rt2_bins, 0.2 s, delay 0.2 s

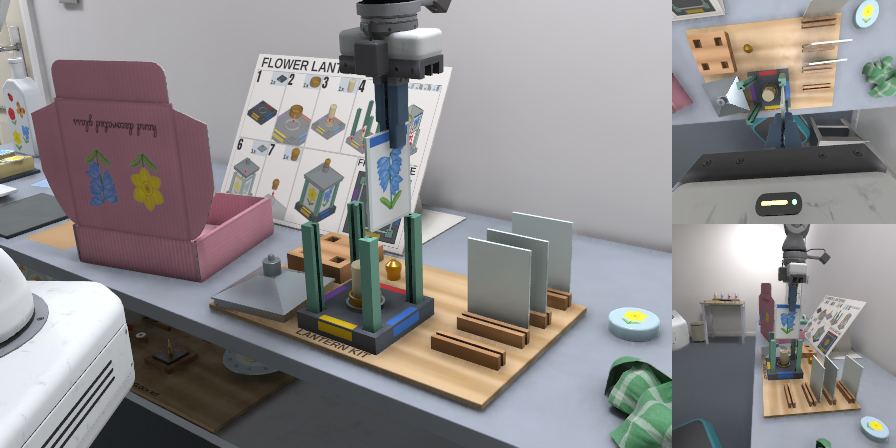R 419 -347 259, 0 0 -100, -52 -85 0, 3. Base. Camera -460 -426 488, 92 16 -35, 15 -99 -6

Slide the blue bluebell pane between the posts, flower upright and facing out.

0 128 127 124 128 128 128 255 128 128 128
